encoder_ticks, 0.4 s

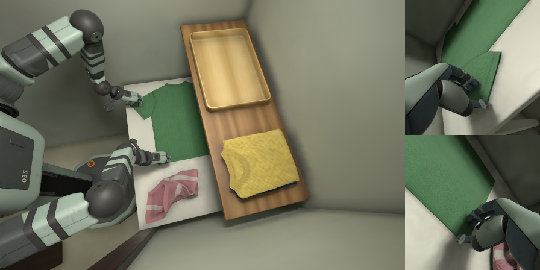R joints 88 -13 44 85 48 35 6, 465 46 21, 0 0 -100, 100 7 0, 29, tips 13 18 104, 18 60 105, 3 60 105, -10 61 102. L joints 100 35 -16 118 -42 47 -54, 355 346 21, 0 1 -100, -100 -7 0, 29, tips 13 -18 104, 18 -60 105, 3 -60 105, -10 -60 102. Torso joints 786. Base. Camera 545 -157 965, 14 30 -94, 98 -14 10
3052,1903,2545,3010,2590,2443,2114,29,13,18,104,18,60,105,3,60,105,-10,61,102,3183,2441,1864,3393,1571,2583,1435,29,13,-18,104,18,-60,105,3,-60,105,-10,-60,102,786,0,0,2048

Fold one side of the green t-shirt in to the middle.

3047,1901,2541,3002,2585,2442,2110,30,13,18,104,18,60,105,3,61,105,-10,60,102,3173,2441,1869,3386,1570,2585,1436,29,13,-18,104,18,-60,105,3,-60,105,-10,-60,102,786,0,0,2048
